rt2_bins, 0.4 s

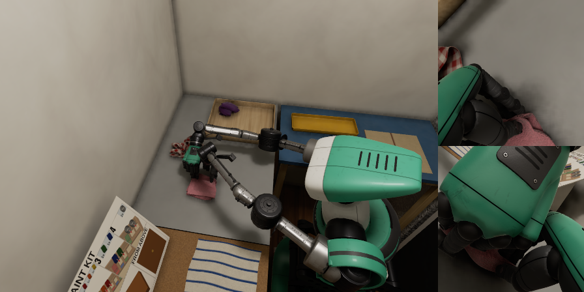R 677 -160 832, 0 33 -94, 0 94 33, 3, tips 18 31 125, 25 52 126, 6 48 126, -10 43 56, -22 42 51. L 593 -162 834, -1 34 -94, -2 94 34, 3, tips 11 -31 125, 25 -48 125, 6 -49 125, -10 -43 56, -22 -42 51. Base. Camera 415 575 1861, 14 -67 -73, -98 -20 0

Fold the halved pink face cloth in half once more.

0 129 113 128 116 128 128 254 128 128 128 128 127 127 128 128 128 128 128 128 128 128 128 127 114 128 115 128 130 255 128 128 128 128 128 128 128 128 128 128 128 128 128 128 128 128 128 128
